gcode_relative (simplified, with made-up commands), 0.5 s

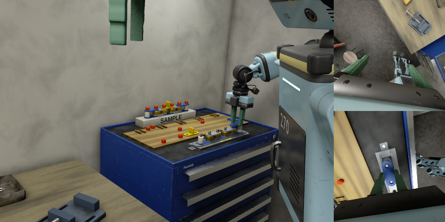R 157 -529 1024, 0 0 -100, -74 67 0, 27. L 440 362 1399, 0 0 -100, 0 -100 0, 110. Base. Camera 331 850 1418, 9 -96 -26, -99 -11 6

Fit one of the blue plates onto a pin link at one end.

T1 G91 G1 X0.0 Y0.0 Z-10.5 A0.0 B0.0 C0.0 S0.3
